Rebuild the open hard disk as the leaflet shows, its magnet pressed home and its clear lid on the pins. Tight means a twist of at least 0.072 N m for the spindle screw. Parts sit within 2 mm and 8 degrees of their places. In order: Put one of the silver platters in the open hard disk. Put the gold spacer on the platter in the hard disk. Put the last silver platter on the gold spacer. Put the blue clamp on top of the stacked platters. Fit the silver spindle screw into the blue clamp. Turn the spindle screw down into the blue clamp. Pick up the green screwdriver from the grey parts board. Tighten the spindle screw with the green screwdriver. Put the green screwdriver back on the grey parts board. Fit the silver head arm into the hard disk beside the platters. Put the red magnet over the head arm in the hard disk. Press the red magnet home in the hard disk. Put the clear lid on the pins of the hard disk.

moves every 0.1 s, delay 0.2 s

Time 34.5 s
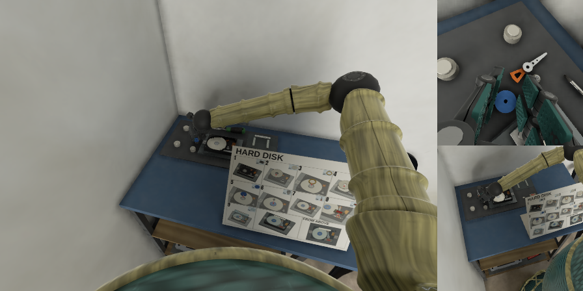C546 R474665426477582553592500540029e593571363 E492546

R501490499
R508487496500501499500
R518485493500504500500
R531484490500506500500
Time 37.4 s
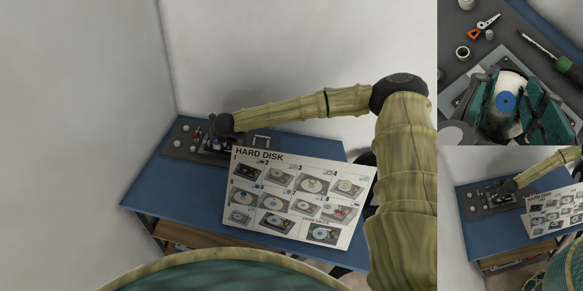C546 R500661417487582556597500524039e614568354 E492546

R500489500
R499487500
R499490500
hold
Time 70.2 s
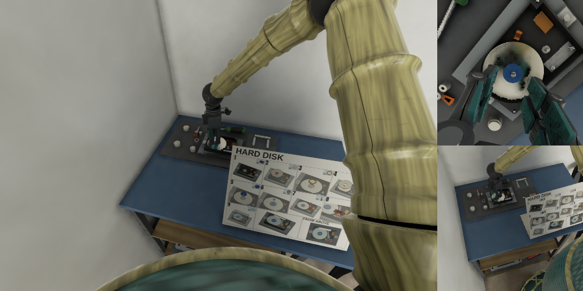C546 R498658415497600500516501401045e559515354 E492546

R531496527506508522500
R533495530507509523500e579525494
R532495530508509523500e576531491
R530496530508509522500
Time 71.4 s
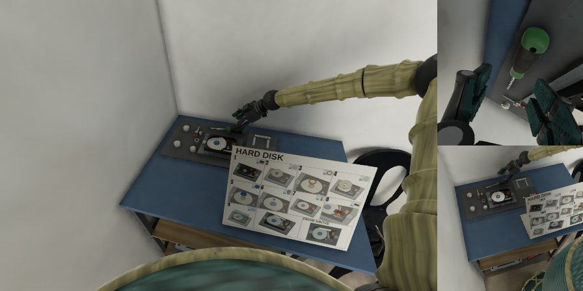C546 R526656440441574532482526405060e625549343 E492546

R500500500
R500501500500501500489
R499510499
R498519498
R499522499
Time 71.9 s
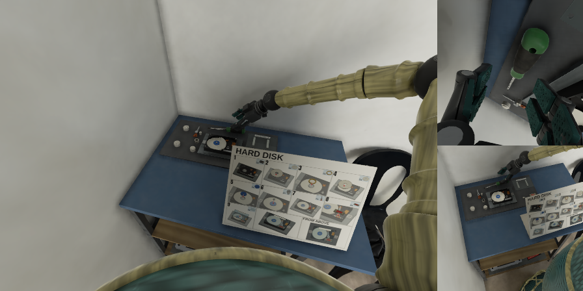C546 R526657440441574532481526405050e625550344 E492546

R500517500
R500510499
R499505499
hold
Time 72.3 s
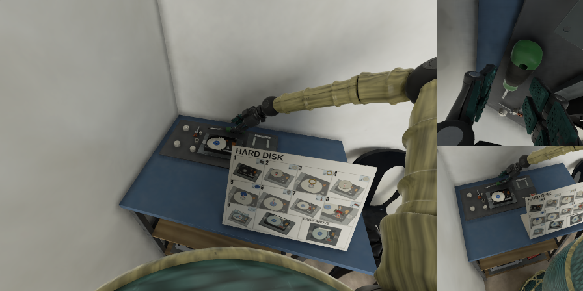C546 R526665440441574532481526405049e624555345 E492546

hold
R500500500500500500460
R500500499500500500460
R500500499500500500460
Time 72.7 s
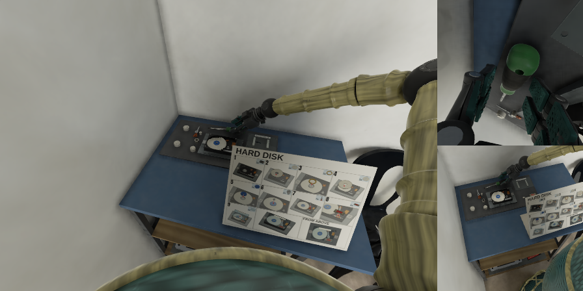C546 R526666440441574532481526405049e624555345 E492546

R499499500500500500468
hold
hold
hold
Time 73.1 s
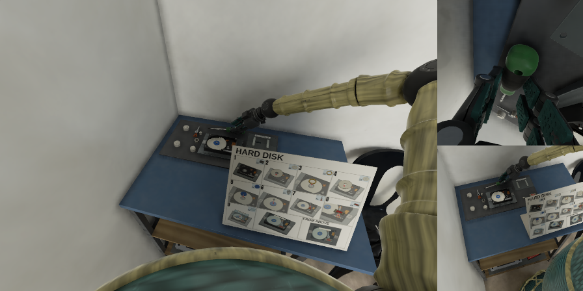C546 R526666440441574532481526405031e624555345 E492546

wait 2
R500497499
R500493499
R500487500
R499483500500499499500
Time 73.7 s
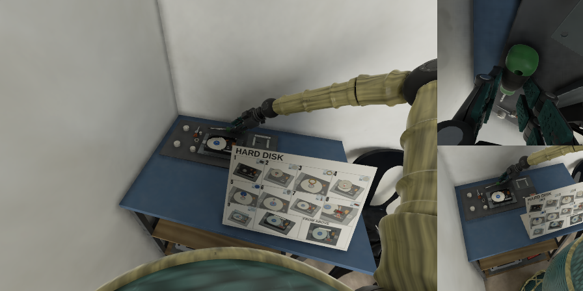C546 R526665440441574532481526405031e625554345 E492546

R499481499499495495500
R499480498499489490500
R499474498499483484500
R498469496500479480500
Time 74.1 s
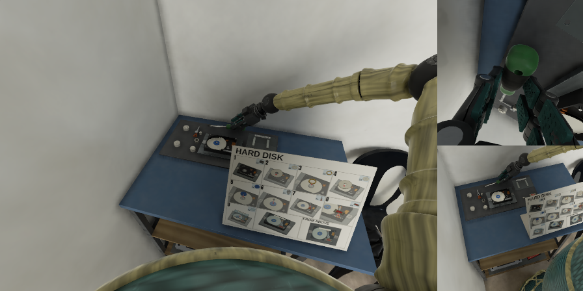C546 R526658440443577529487526404031e622548345 E492546

R497464494502477477500
R495463492504475476500
R493464490506475476500
R491465488508475477500
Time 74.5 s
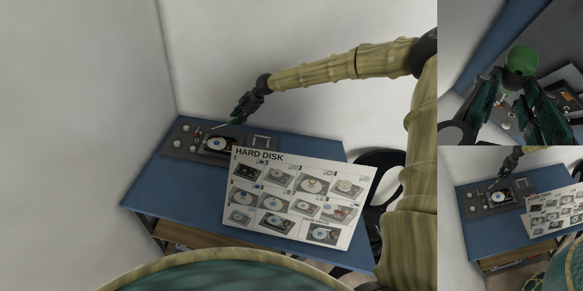C546 R526645438461591515524525406031e610531346 E492546

R489467485510475478500
R487469482512474479500e463453488
R484473479514474480500
R481477476516474481500
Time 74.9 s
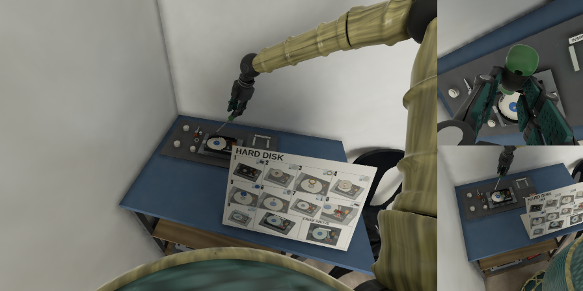C546 R522631432488598517564521426031e595512343 E492546

R479483473517475483500
R479487472518475485500
R480492474518477488500
R481497477517480491500
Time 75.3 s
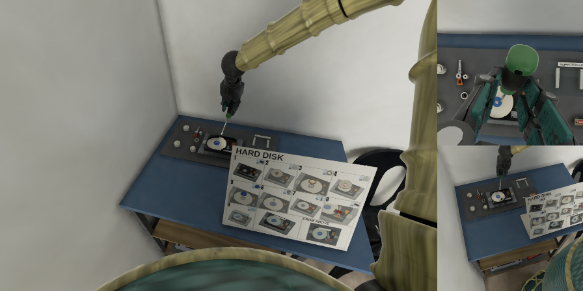C546 R514622423504592538591513460031e577492334 E492546

R483501478515481493500e464479484
R485504480514482495500e492496496
R486505482513484496500e523514511
R489506487512487497500e532523518
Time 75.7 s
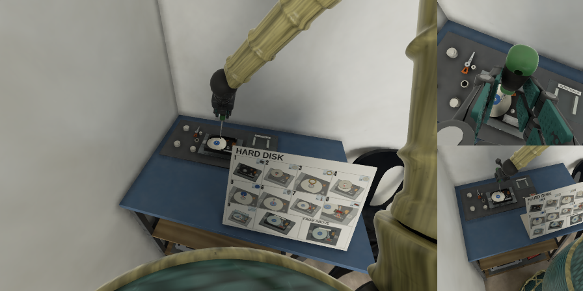C546 R506621413500580560600506492031e565483328 E492546

R493507493510488499500e534526519
R497507497506478500500e550526512
R503506501502465501500e568526502
R509504503500458501500e574526495
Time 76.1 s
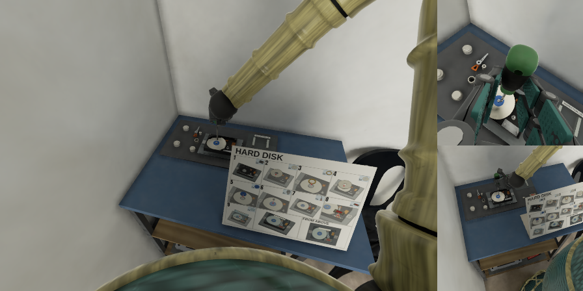C546 R501623408492570571600502509031e574490333 E492546

R511501505500456501500e567526492
R508499507500455501500e554527494
R506499508500455501500e541528499
R505499508500455501500e527531507
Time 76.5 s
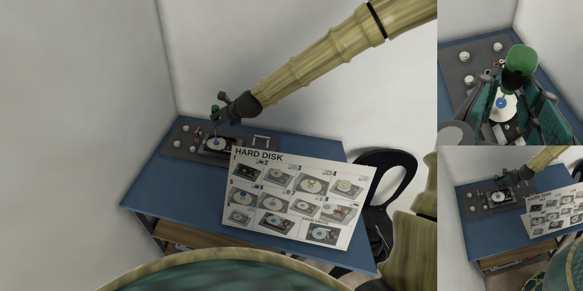C546 R503626410450569553574502567031e606503331 E492546

R505499510500455501500e515534515
R504499510500456500500e502535522
R502498510500457500500
R500498507500471501500
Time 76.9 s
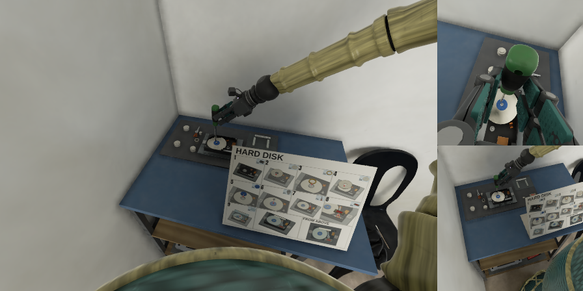C546 R506626413428569511518502598031e613516337 E492546

R499499504500488501500
R500498500
hold
hold
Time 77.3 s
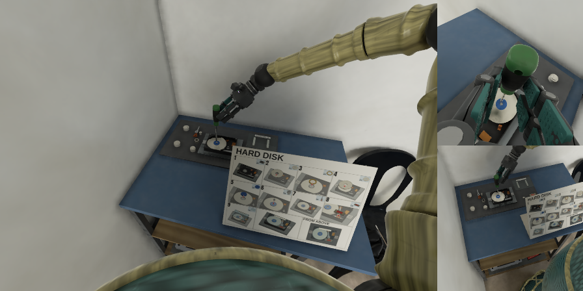C546 R506626415429569486483502599031e610522342 E492546

hold
R499500500
R498499500
hold
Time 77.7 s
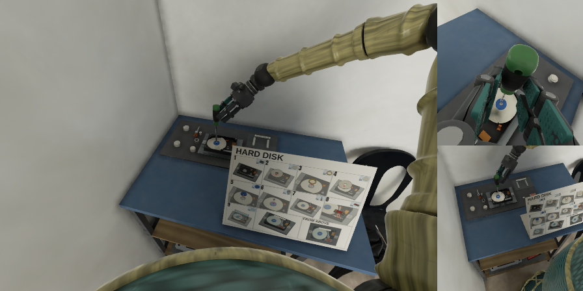C546 R506626415429569486483502599031e610522342 E492546

hold
R499500500
hold
R500500500500500499500
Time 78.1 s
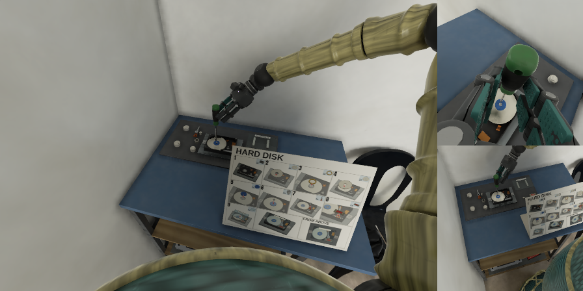C546 R506626416428569486483502599031e609522342 E492546

R501501500501500497500
R502502500501500495500
R502503500
R501503500
R500504500
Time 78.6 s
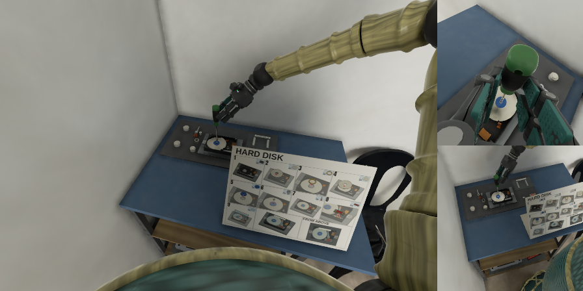C546 R507626416432572487483502599031e607520342 E492546

R500504500
R499504500
R499504500
R499505500
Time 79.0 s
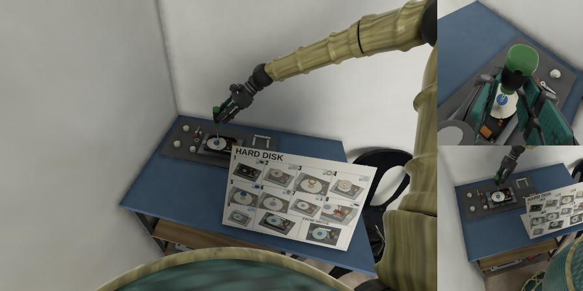C546 R507628416432572487484502599031e607521343 E492546

R500506499
R500500500
R499499500
hold
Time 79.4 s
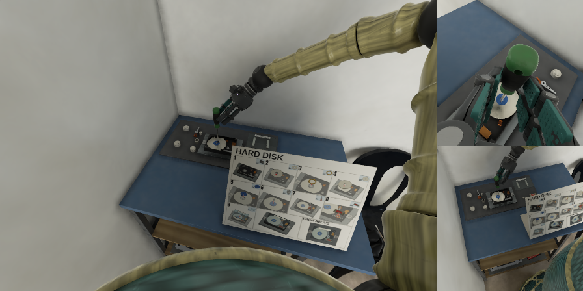C546 R507629416431572487484502599031e607522344 E492546

hold
hold
hold
hold
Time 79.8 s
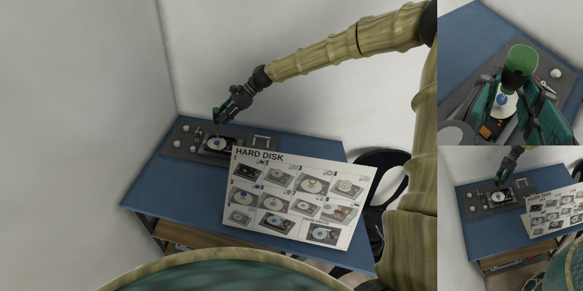C546 R507629416432572487484502599031e606521343 E492546

R500497499
R499495499
hold
R498500499499499499500
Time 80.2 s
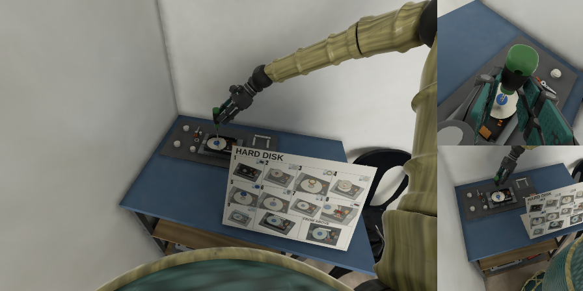C546 R507628416432572487484502599031e606520343 E492546

R499502499
R499503500500500500500
R500504500
R500505499
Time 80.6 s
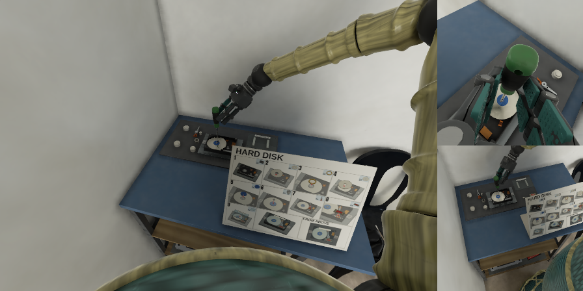C546 R506629416433573486483503598031e606520343 E492546

R500500500
R499499500
hold
hold
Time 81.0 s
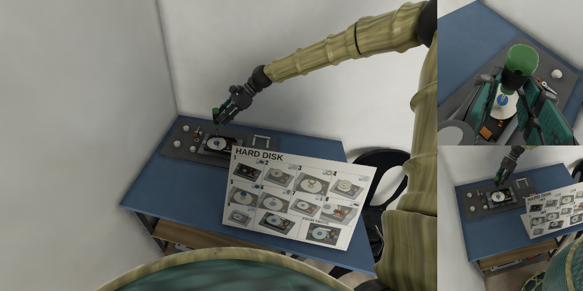C546 R506629416432572486483503599031e606521344 E492546

hold
hold
hold
R500498499
R500496499
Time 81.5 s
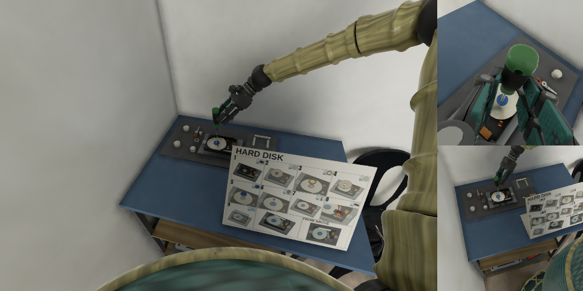C546 R506629416432572486483503599031e605520343 E492546

R499496500
R499499500501500500500
R499502500
R500503500
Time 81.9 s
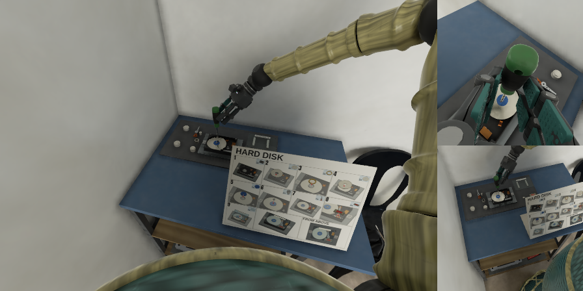C546 R506628416432572487483502599031e606520343 E492546

R500504500
R500505500
R499499500
hold
